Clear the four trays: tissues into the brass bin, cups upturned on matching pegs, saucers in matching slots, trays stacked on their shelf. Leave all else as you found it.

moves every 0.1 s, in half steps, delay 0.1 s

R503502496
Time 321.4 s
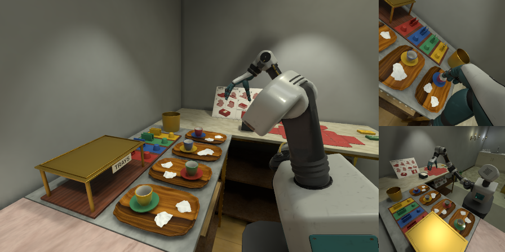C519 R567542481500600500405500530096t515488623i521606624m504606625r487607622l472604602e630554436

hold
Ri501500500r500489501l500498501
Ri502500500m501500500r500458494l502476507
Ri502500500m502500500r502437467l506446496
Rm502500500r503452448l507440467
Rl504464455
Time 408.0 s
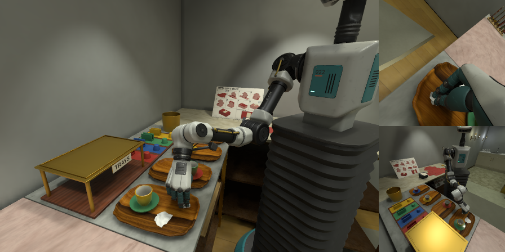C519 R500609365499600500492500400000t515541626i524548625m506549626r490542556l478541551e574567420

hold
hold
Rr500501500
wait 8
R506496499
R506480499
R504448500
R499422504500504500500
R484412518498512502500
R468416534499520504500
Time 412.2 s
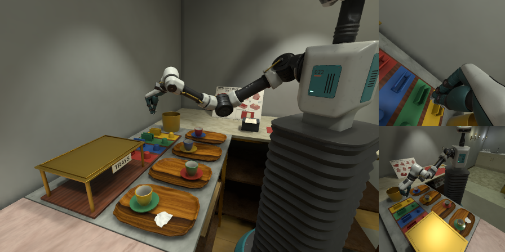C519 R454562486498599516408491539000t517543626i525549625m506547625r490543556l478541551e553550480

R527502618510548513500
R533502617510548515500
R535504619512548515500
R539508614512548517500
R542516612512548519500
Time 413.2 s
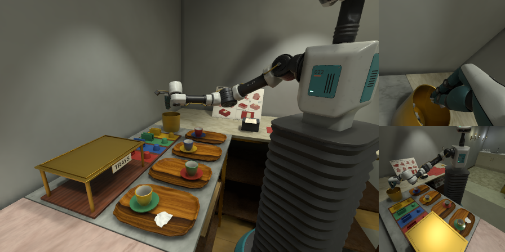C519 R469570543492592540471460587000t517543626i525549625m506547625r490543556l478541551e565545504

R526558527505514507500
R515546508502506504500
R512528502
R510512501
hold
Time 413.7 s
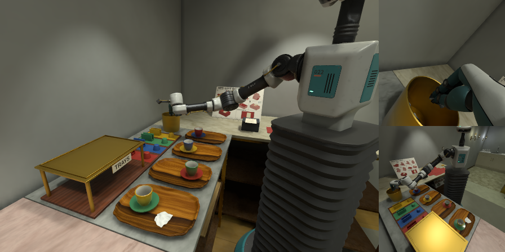C519 R473582551492589545484455588000t517543626i525549625m506547625r490543556l478541551e565549500

hold
R512494500
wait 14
Rt504540478i493482491m498484489l500500501
R512492500t501520490i496493496m499497495r500500503l501499503
Rt499496498i500508500m500512500r501496506l501498507
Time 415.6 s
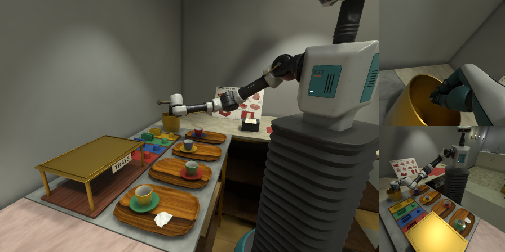C519 R473583551492589545484455588000t517543625i525550626m506547625r490543556l478541551e565550500

Rt498486499i500513500m501517500r500497508l500499504
Rt498482500i499513499m501517502
Rt499488501i499509500r500501503l500500502
Rt500496500i499502500m500502500r500500502
Ri500499500m500499500
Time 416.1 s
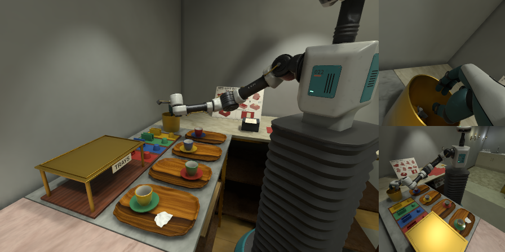C519 R473582551492589545484455588022t515528624i524566625m506566626r490540565l478540557e566550500

Rt500501500l501500501
Rm500499500
Rl500500501
R510492501
R510482501
R512470499
R512460486500496500500
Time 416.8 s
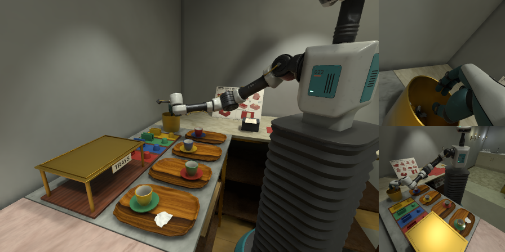C519 R473581551492589545484455588020t515529624i524564625m506565625r490540566l478540559e565549500

R514462464500488498500
R516476432500476496500
R516492403497466492500
R516502387497462490500
R514504383497462490500
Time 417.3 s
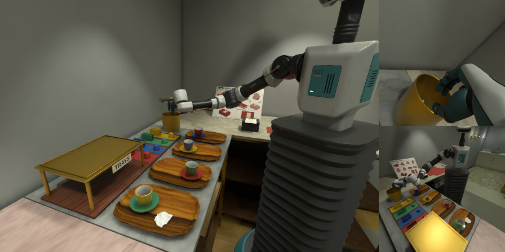C519 R474576535488590542466456583020t515529624i524564625m506565625r490540566l478540559e571547507

R511508382497460490500
R511508382497460490500
R511508382497460490500
R511508380497460490500
R511508382497460490500
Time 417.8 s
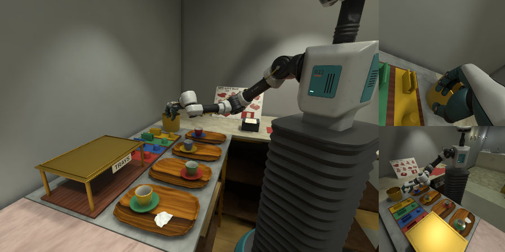C519 R476578505482592535436462567020t515529624i524564625m506565625r490540566l478540559e576555504

R511508382497460490500
R509508382497460490500
R509508382497460490500
R509508382499460490500
R511508382499460490500
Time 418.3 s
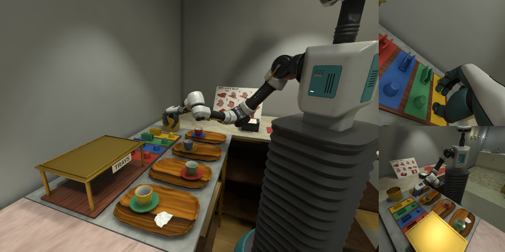C519 R478580475480594527414470541020t515529624i524564625m506565625r490540566l478540559e578569487

R511510380497458490500
R509512380497458490500
R509512380497460490500
R509512382499460490500
R509514380499460490500
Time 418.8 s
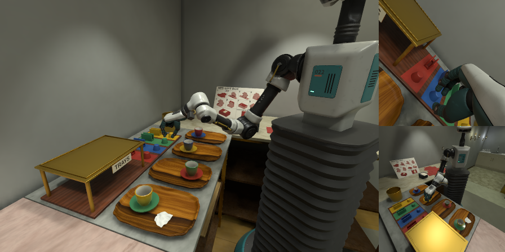C519 R479582445481596518403479509020t515529624i524564625m506565625r490540566l478540559e580577464

R509516382497460490500
R509516380497460490500
R509516382497460490500
R509516382497460490500
R509514382497460490500
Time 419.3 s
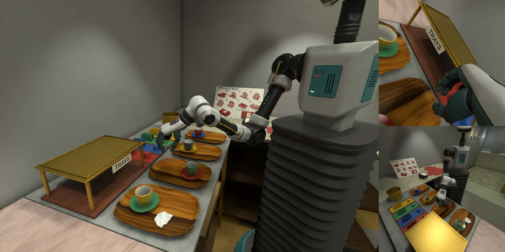C519 R481586415485598510404488475020t515529624i524564625m506565625r490540566l478540559e581578441

R509514382497460490500
R509514382497460490500
R509516382497460490500
R509516380497460490500
R509516380497460492500
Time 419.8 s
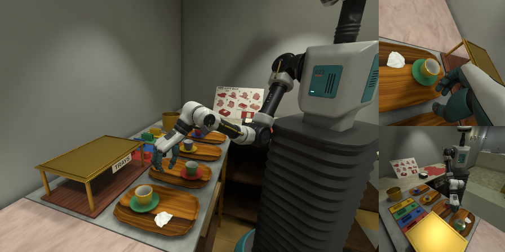C519 R483590385491600504417495444020t515529624i524564625m506565625r490540566l478540559e579571423

R509514382497462492500
R508514388497462492500
R508512400497466492500
R507510425497474494500
R506506453500484496500
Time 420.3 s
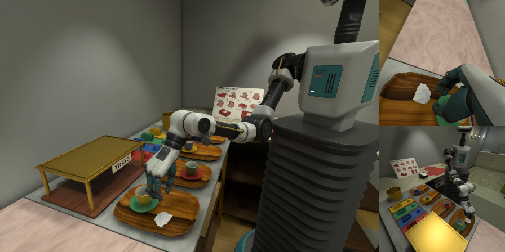C519 R484594357499600500439499421020t515529624i524564625m506565625r490540566l478540559e572559410

R507502479
R505500493
hold
hold
R504522500t500497500i500502500m500502500
R504546500
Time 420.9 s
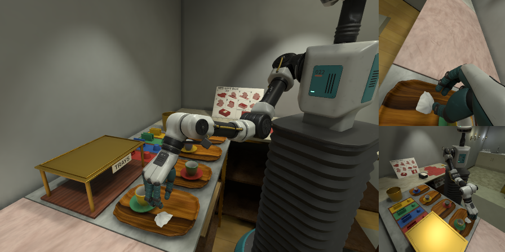C519 R485594353500600500443500418020t515529624i524564625m506565625r490540566l478540559e570555407

R504566500t500498500
R504566500
R504554501
R506534501
R504514501
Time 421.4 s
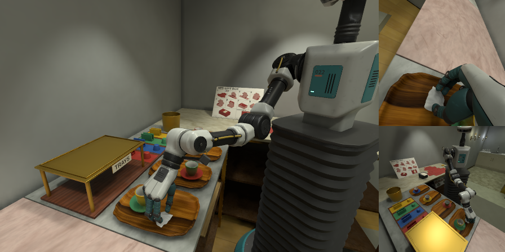C519 R484608352500600500443500418025t515527624i524566625m506566625r490540566l478540559e570556409

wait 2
R506504499
hold
Rt500505500i500495500m500495500
hold
R506506499t500505500i500495500m500495500
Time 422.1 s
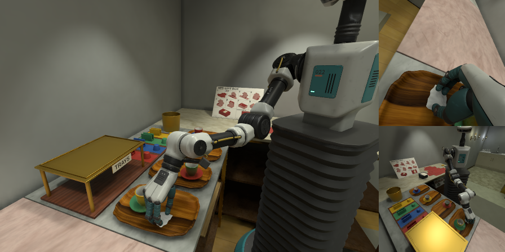C519 R484609352500600500443500418023t515527624i524565625m506565625r490540566l478540559e569556409

Rt500505500i500495500m500495500
Rt500506500i500495500m500495500
Rt500506500i500495500m500495500
Rt500507500i500495500m500495500
Rt500508499i500495500m500495500
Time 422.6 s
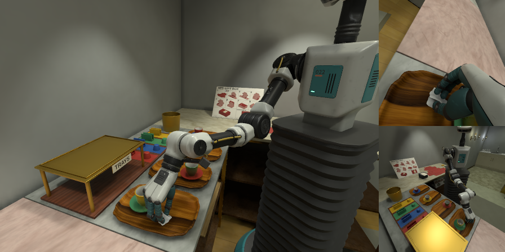C519 R484609353500600500443500418010t515532625i524557625m506557625r490540566l478540559e569556409

Rt500508499i500494500m500494500
Rt500508499i500494499m500494500
Rt500507499i499494498m500495499
Rt500508499
Rt501511497m499496498
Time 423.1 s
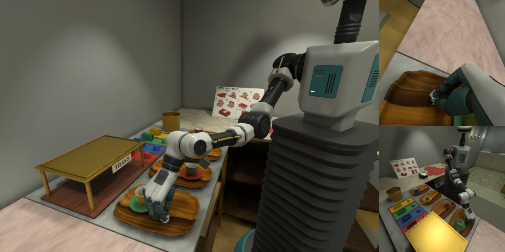C519 R484609352500600500443500418000t515538625i524549625m506550626r490540566l478540559e569556409

Rt503526489i496490496m498488493r500501498l501500498
Rt505539479i494483492m498481488r500500497
Rt506543474i494480490m496479486r500500497l501500497
Rt506544474r500500497
Rt506543475i494481490r500500497l500500498
